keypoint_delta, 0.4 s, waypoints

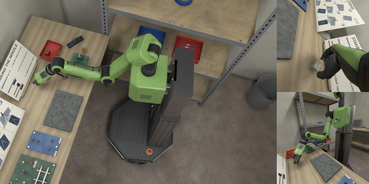R -457 1725 725, -24 92 31, -79 0 -61, 45, tips 15 16 124, 24 77 126, 7 77 126, -10 40 66. Base. Camera 1774, 6 93 36, 100 -7 0

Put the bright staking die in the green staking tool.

R502517498487499495507499510t500506500i500493500m500493500r500500500 B500500500
